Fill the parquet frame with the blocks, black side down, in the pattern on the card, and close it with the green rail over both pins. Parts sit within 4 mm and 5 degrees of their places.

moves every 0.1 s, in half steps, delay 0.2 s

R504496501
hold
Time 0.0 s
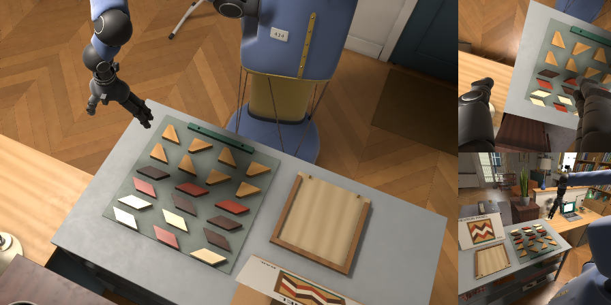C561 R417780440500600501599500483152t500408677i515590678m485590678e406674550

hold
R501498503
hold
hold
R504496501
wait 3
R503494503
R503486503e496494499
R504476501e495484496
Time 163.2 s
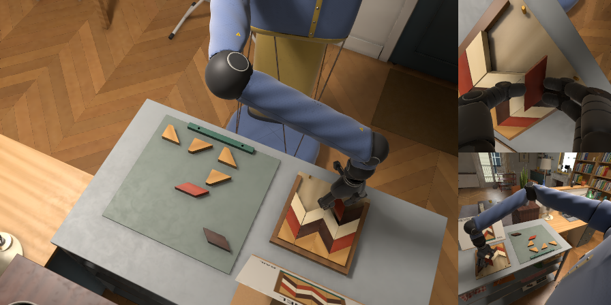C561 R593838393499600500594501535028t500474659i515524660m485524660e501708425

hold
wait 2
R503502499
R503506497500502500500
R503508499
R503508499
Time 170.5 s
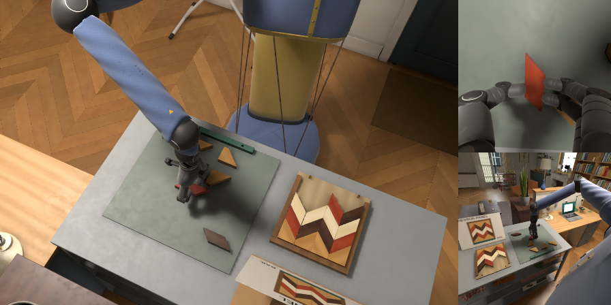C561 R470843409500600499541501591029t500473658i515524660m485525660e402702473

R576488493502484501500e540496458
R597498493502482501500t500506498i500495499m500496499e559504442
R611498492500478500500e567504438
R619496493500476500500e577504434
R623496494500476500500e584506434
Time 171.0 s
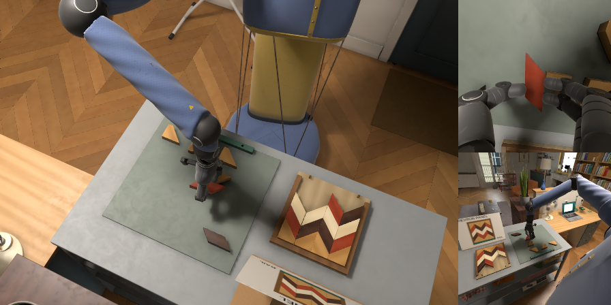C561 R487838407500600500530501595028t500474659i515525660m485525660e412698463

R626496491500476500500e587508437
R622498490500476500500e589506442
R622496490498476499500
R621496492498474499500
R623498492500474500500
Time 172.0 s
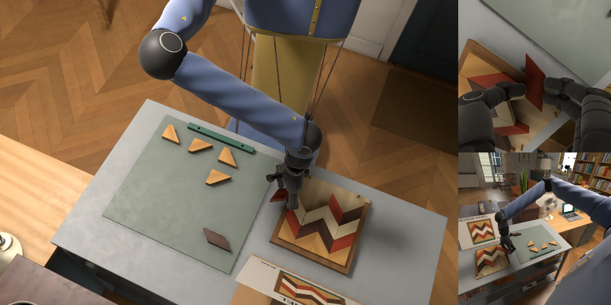C561 R554838401500600500483500599028t500474659i515525661m485525660e465699432

R579498494501484498500e568508486
R557498497501488498500
R534500500498494499500
R516498502498498499500
R506500502
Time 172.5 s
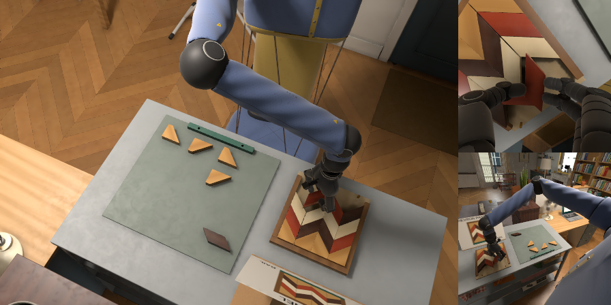C561 R578838399500600500467500594028t500474659i515525661m485525660e487701427

R502502501
hold
hold
hold
R506506502i500495498m500495498
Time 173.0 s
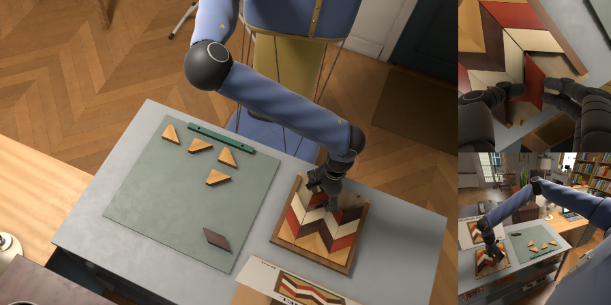C561 R580839399501600500466501594028t500474659i515525661m485525660e489701427

R506514500
R505518498
R504518495
R502516494
R502514494
R501510496
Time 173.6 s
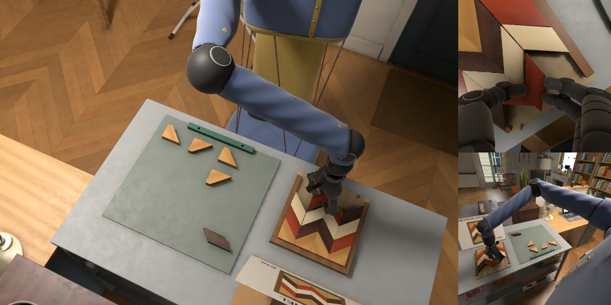C561 R581843398500600500466500594028t500474659i515525661m485525660e490704426

R501504498
R503500499
hold
hold
Rt500503499i500497499m500497499
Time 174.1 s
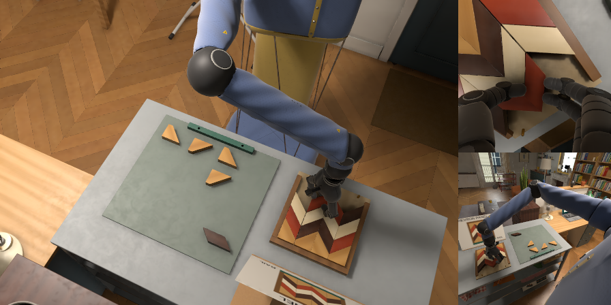C561 R580845397501600500466501594028t500474659i515525661m485525660e490706426

Rt500500499i500499500m500499500
Rt500498500i500502500m500502500
Rt500497500i500503500m500503500
Rt500496500i500504500m500504500
Rm500502500
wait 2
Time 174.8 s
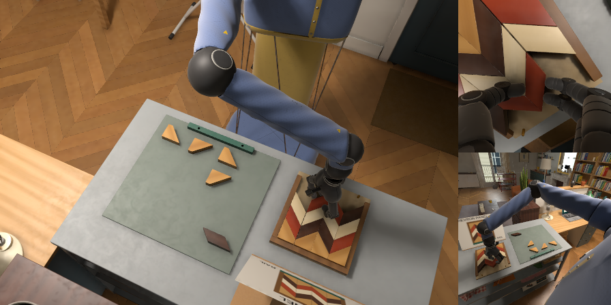C561 R581846397501600499466501594034t500471659i515528661m485528661e490706426

R497488501
R494468500i500500499
R476458495500506500500
R449464487500514500500t500501500
R419476477500520500500t500501500e435482513
R396490470500526500500
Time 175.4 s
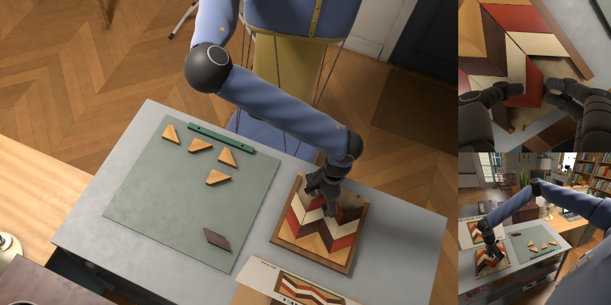C561 R578840396501600499467501595036t500470659i515529660m485528661e487703427

R386496468500528500500
R382496467502530501500
R382498467502530501500
R382498467499530502500i500499500e423502528
R384496468499530502500e426502529
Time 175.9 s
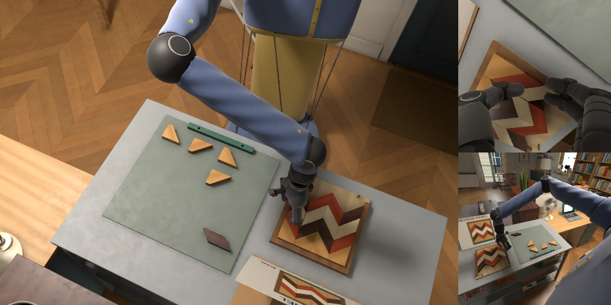C561 R549838388501600499491501600035t500471659i515529660m485528661e464701432

R383496465499530502500e430502531
R382498461500530500500e437508529
R387496454500530500500e447508526
R396498449499528502500
R406506448499526502500
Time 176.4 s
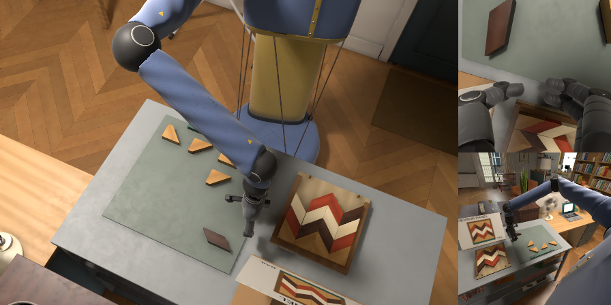C561 R516838378500600500520500598035t500471659i515528660m485528661e443701441

R425508456499520502500
R451514472499514502500
R477512487497508501500
R495504496
R502498501
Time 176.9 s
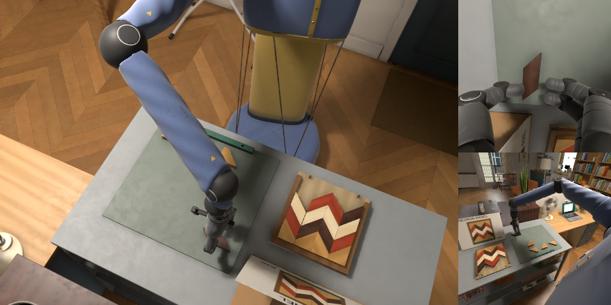C561 R492840365500600500541500591035t500471659i515528660m485528661e436704444

hold
hold
R501510503
R501522503
R502528501
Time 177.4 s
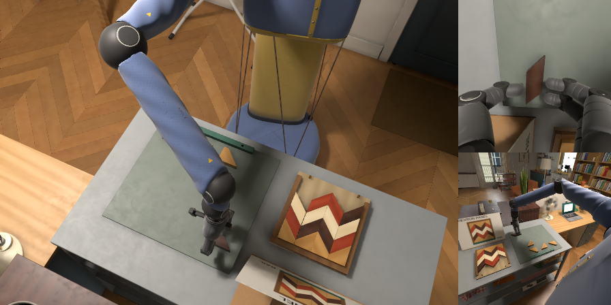C561 R491841365500600499542501591035t500471659i515528660m485528661e435705445

R502524501
R504514501
hold
hold
hold
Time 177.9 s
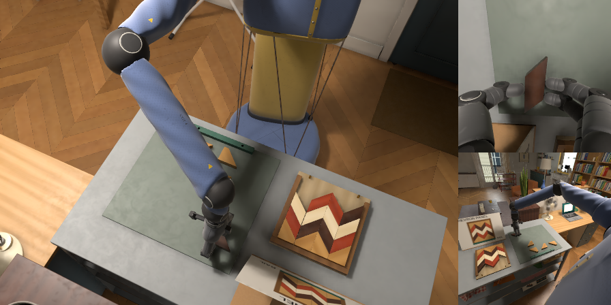C561 R491848365500600499542501591035t500471659i515528660m485528661e436709444

Rt500504500i500496500m500495499
Rt500505500i500495500
Ri500495500m500495500
Rt500499500i500499500m500499500
Rt500501498i500499499m500499499
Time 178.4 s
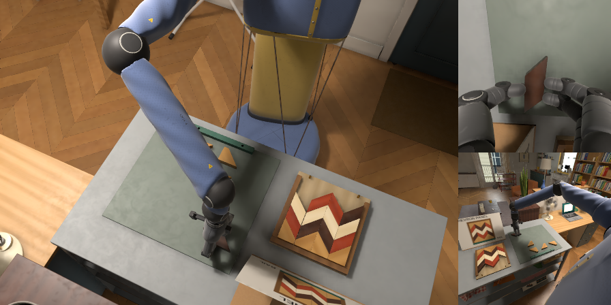C561 R491848365500600499542501591029t500473659i515525660m485525660e436709444

Rt500502498i500498499m500498499
R501494503t500503498m500497499
R503478503t500503499
R505460504t500503499i500497499e504478500
R514450508500504500500t500504499
R528454515500508500500i500496499m500497499
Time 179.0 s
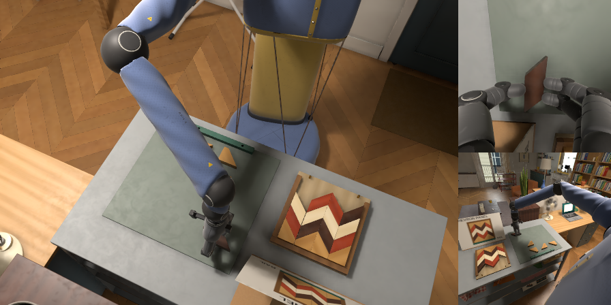C561 R491845365500600499542501591029t500473658i515524660m485524660e436708444

R549470528502514501500t500505498m500496499
R570490540502520501500
R589498548500524500500t500506497i500495498m500495498
R601500554500528500500e531518482
R609498557500532500500e541518477
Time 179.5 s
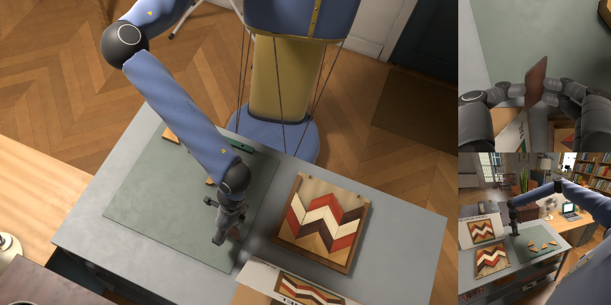C561 R504838372499600499553501585028t500473659i515524660m485524660e437704444

R612496559500534500500e544522476
R612498561503532499500e548526476
R612498561501532498500e551524473
R607500561500532500500
R610498558501532498500
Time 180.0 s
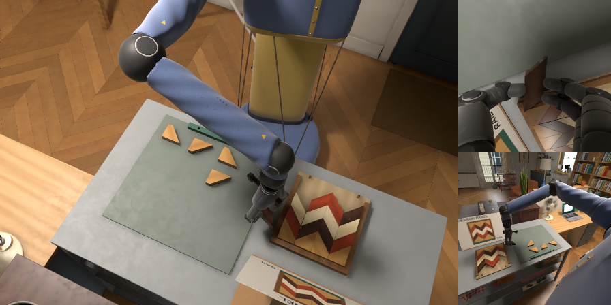C561 R534838387499600499577501564028t500473659i515524660m485524660e447708438

R603502555503530499500e568506473
R593500549500526500500e572484474
R573498539500520500500
R552498531501516498500
R531500521501510498500
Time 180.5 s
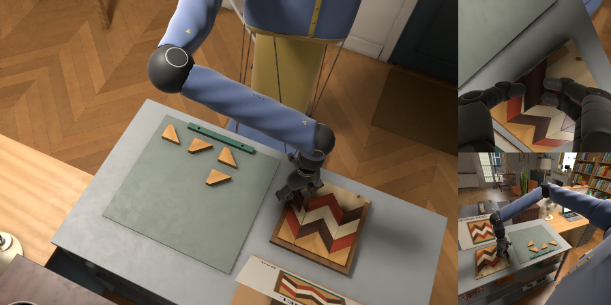C561 R561838402499600499591501541028t500473659i515524660m485524660e465710431

R516498508e512498496
R507500503e508496497
R504500501e504506500
R502502501
R502500501
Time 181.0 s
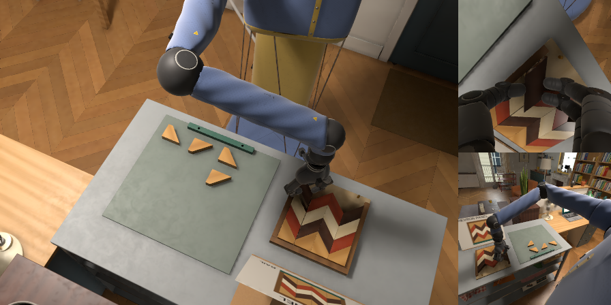C561 R567838405500600500594500535028t500473659i515524660m485524660e471711430

hold
hold
R502504501
R502512501
R504518500
R506518496
